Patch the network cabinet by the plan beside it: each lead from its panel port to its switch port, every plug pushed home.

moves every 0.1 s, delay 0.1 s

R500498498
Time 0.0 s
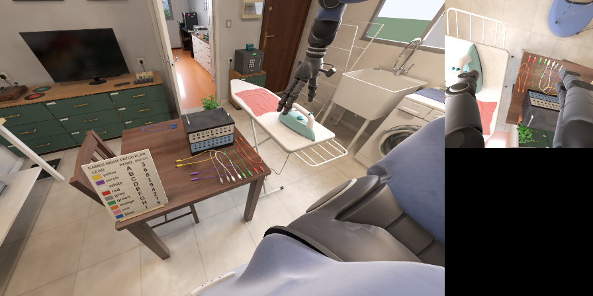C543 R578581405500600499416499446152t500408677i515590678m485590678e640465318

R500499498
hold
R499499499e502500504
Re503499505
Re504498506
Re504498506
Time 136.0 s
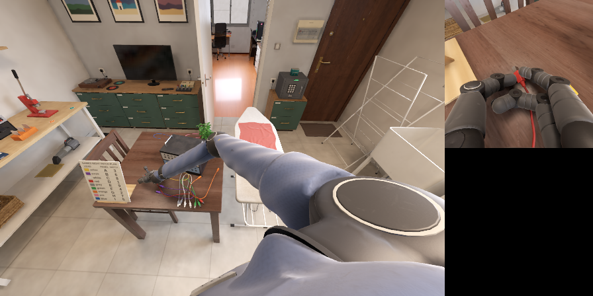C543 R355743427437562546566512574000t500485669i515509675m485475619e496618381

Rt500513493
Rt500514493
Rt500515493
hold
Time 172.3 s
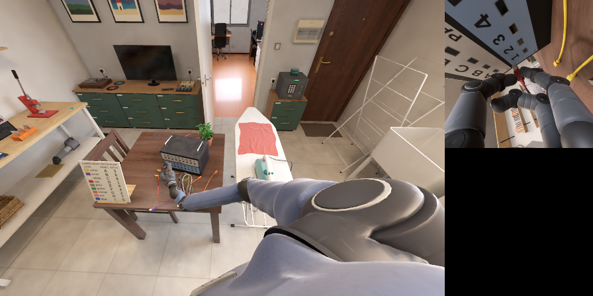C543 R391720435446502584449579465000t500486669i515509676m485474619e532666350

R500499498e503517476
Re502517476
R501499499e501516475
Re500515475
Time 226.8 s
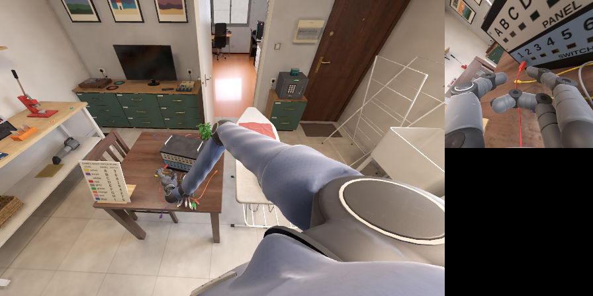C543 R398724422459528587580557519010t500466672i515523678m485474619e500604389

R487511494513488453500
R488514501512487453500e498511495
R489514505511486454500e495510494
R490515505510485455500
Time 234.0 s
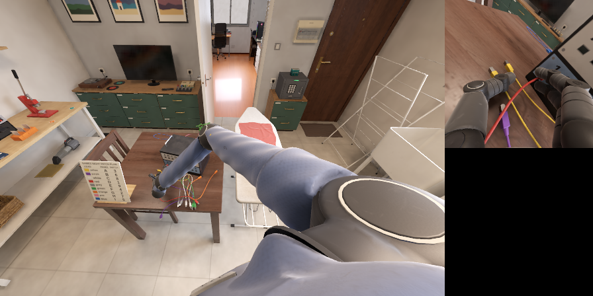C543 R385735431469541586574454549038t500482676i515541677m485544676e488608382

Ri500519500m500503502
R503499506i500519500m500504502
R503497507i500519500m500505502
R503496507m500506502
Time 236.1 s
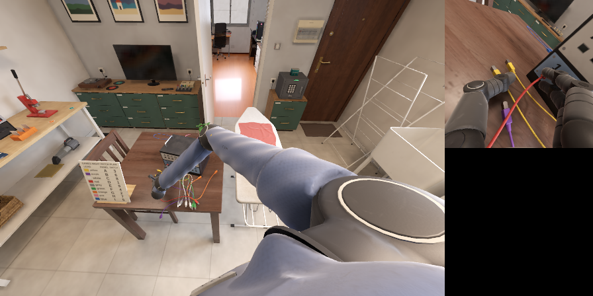C543 R386733428469541586574454549047t500482676i515553678m485551678e492606384

R515499483i500496500m500498500
R509502487
R504500494i500501499
hold
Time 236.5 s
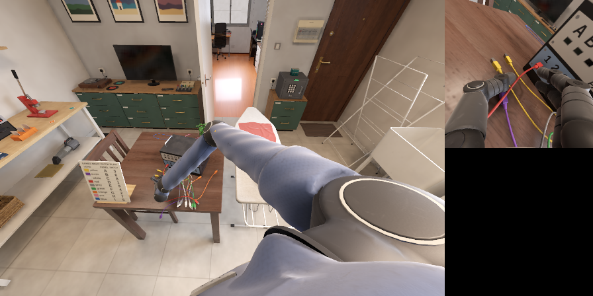C543 R391733423469541586574454549041t500482676i515545679m485546678e493606385

Ri500501500
R500499499i500501500
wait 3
Rt500484500
Rt500476504
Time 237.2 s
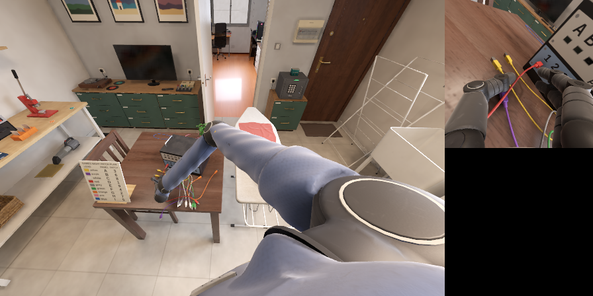C543 R391733423469542586574454549042t500482676i515547678m485546678e493606385

Rt500476504
Rt500475502
Rt500475500
Rt500475498
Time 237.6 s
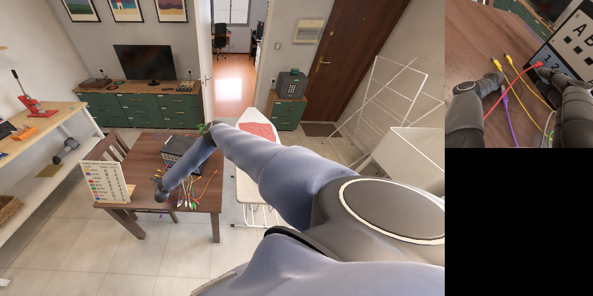C543 R391733423469542586574454549072t500451680i515547678m485546678e493606385

Rt500477497
Rt500482497
Rt500487498
Rt500491499
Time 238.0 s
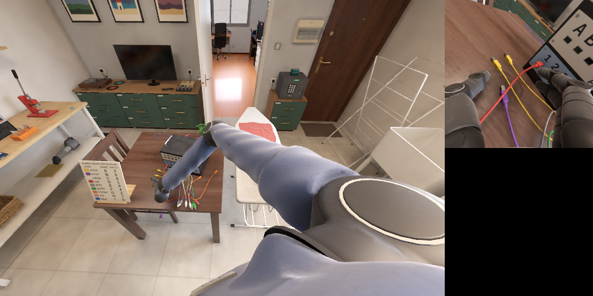C543 R391733423469542586574454549100t500424677i515547678m485546678e493606385

Rt500492499
Rt500491499
R499497496t500490498
R496486484t500488496
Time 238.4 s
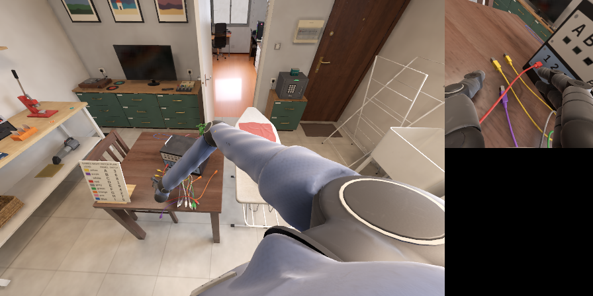C543 R391732423469541586575455549106t500418677i515547678m485546678e494606386

R495474471500500500500t500485494
R500471468497500505500t500498499e510488509
R507477471492500510500t500507502e516485512
R508486483487501515500t500511504
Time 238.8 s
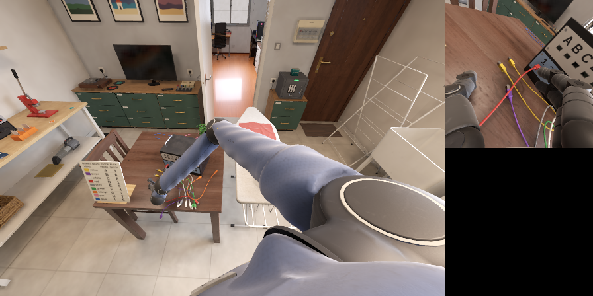C543 R391724412467543584576460551118t500406673i515547678m485546678e499601389

R505494493482502520500t500508502
R503496498479503521500t500504501e535492514
R501496498478504521500e544501512
R502497499477505520500
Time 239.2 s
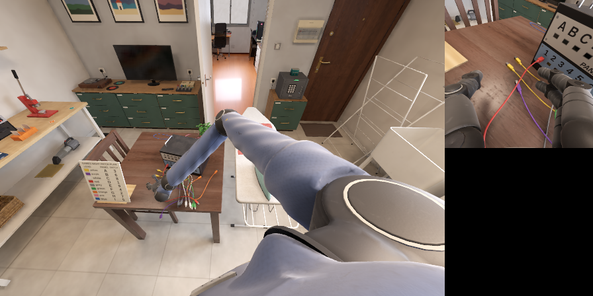C543 R393721409457554573585496553108t500416676i515547678m485546678e513598395

R502496499477506520500
R502497499477508519500
R502498498476509518500
R502497499476510517500
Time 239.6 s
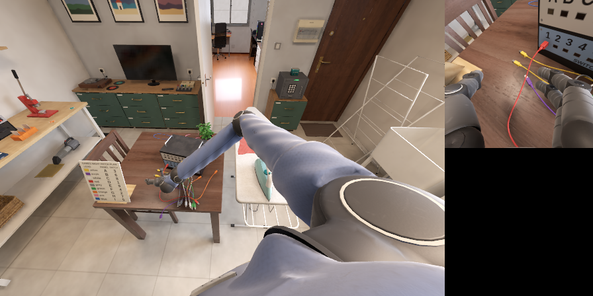C543 R393721408449563558586535538108t500416676i515547678m485546678e531603396

R502497500476511515500
R501498499475512514500
R501498499475513513500
R502497500476514511500
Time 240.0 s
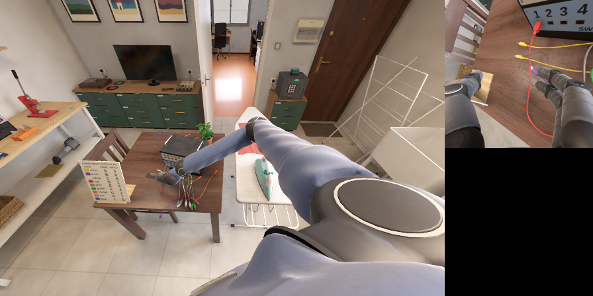C543 R394721407443570544579561505108t500416676i515547678m485546678e543611394

R501497499476515510500
R501498499476516509500e511512494
R501498498476517508500
R500497499476517507500
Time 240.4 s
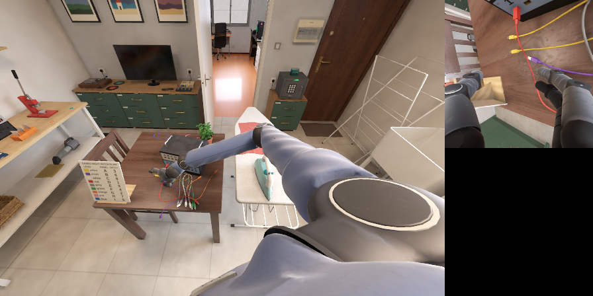C543 R394720407442575531566566465108t500416676i515547678m485546678e549616392

R501498498477518505500
R500497499477519504500
R500498498477519503500
R500498499478520502500
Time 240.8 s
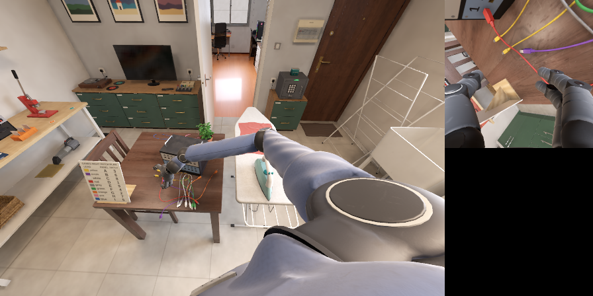C543 R394720406443580520547551428108t500416676i515547678m485546678e550621389

R500498498478520501500
R500498498478520500500e491506497
R501497499479521499500
R500497499479522497500
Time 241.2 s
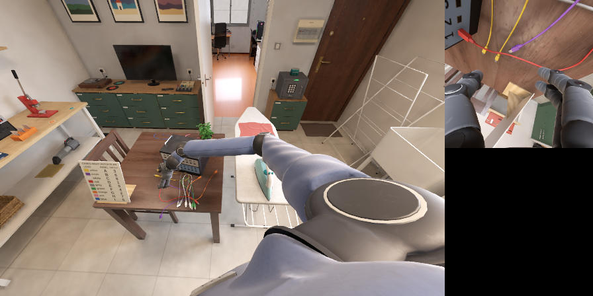C543 R395720406446584510521524405108t500416676i515547678m485546678e547624387

R500498498479522496500
R499498498480522495500
R500499498481522494500
R499498498482522493500
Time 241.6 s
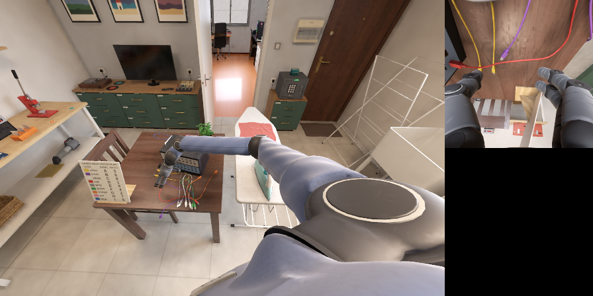C543 R395720406453588500489494401108t500416676i515547678m485546678e541627385

R500499499482523492500
R499500498483523490500e469494501
R499501498484523489500
R498501499485523488500
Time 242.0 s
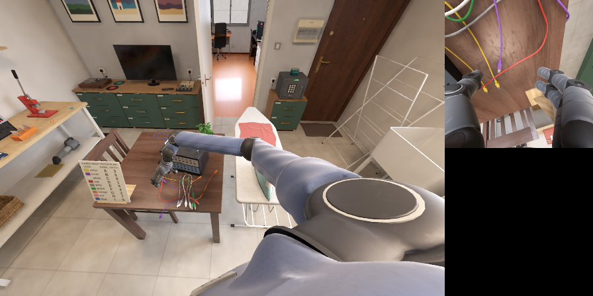C543 R395720405462592491455473415108t500416676i515547678m485546678e530626385

R499504498486522487500
R499509498489517489500
R499515498492512491500
R501512498496507494500
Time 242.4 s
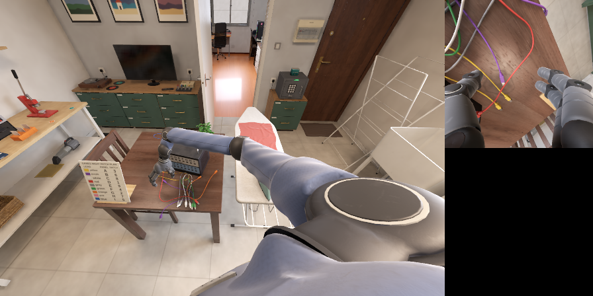C543 R396724405473595482428468438108t500416676i515547678m485546678e518626383

R500504499
R500500499
hold
hold
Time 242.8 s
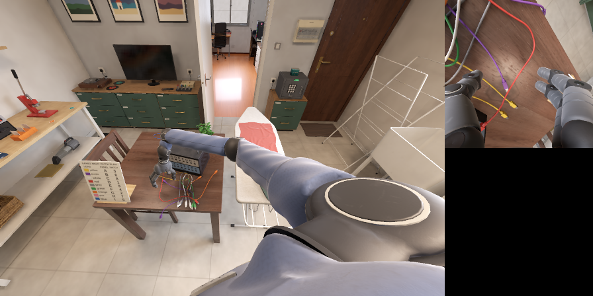C543 R396726405476595481425470442108t500416676i515547678m485546678e516626382

hold
Rt500517503i500487501m500487501
Rt500529505i500489502m500482497
Rt500527504i500489502m500481497
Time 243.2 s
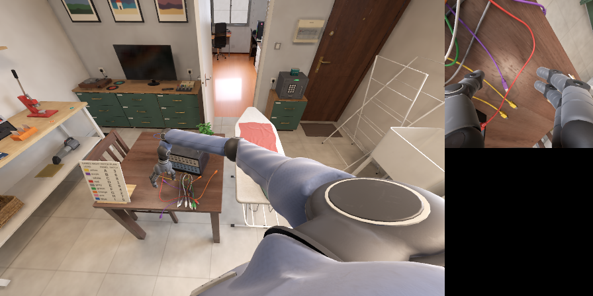C543 R396727405476595481425470441085t500430679i515539679m485537678e516626382

Rt500521500i500488500m500482495
Rt500514498i500486499m500482494
Rt500512497i500486498m500483493
Rt500510497i500488499m500483493
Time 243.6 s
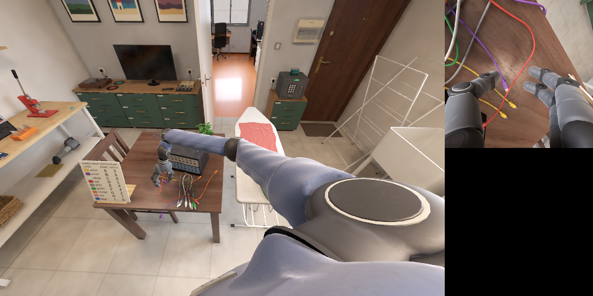C543 R396726405476595481425470441044t500453679i515524679m485515671e516626382

Ri500492499m500484492
Rm500484491
Rm500485490
Rm500486490
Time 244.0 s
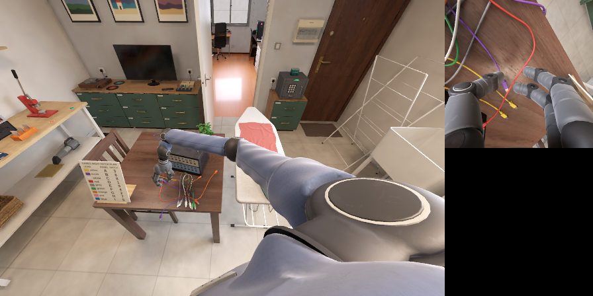C543 R396727405476595481425470441024t500460677i515517678m485496661e516626382

Rm500487489
hold
Rm500488488
Rm500489488
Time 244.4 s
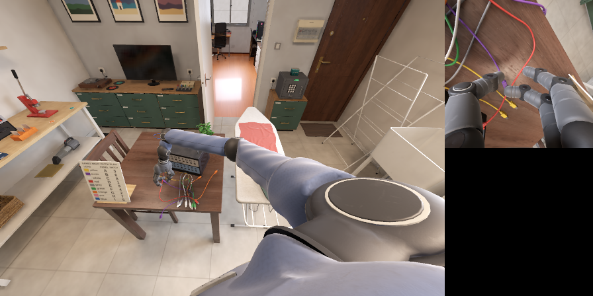C543 R396727405476595481425470441017t500460677i515517678m485482649e516626382

Rm500492489
Rm500496491
Rm500498493
Rt500502499m500499493
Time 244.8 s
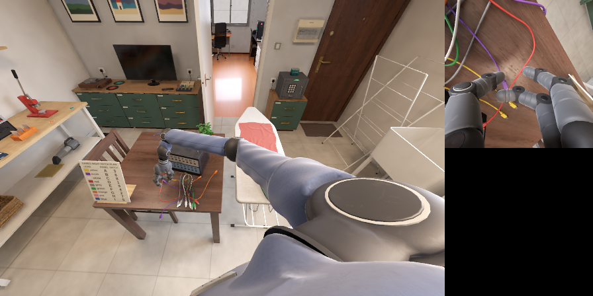C543 R396727405476595481425470441012t500460677i515517678m485474636e516626382

Rt500504498m500499494
Rt500503498m500500494
Rt500502498m500500494
Rt500502498m500500494
Rt500503498m500501494
Rt500503498m500501494
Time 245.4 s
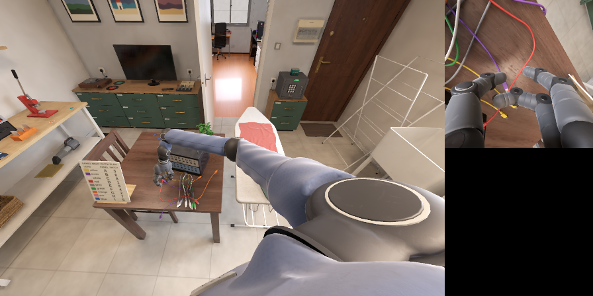C543 R396727405476595481425470441007t500465673i515517678m485474625e516626382

R500497499501499501500t500503497m500501494
R501490499504494505500t500503497
R501484500508488509500t500503497
R502487500512483512500
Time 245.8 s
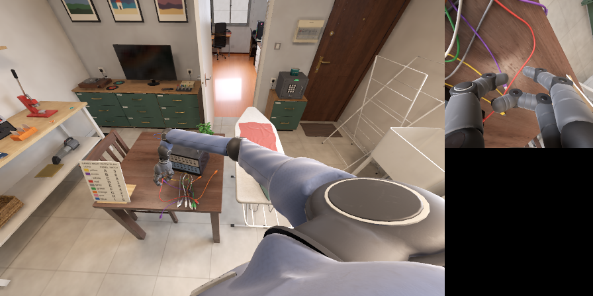C543 R396723405472595485432469433004t500469670i515517678m485475619e522627383

R502494500515480513500
R502499500517479513500t500501500
R501501500518478512500
R501502500519478510500e530499502
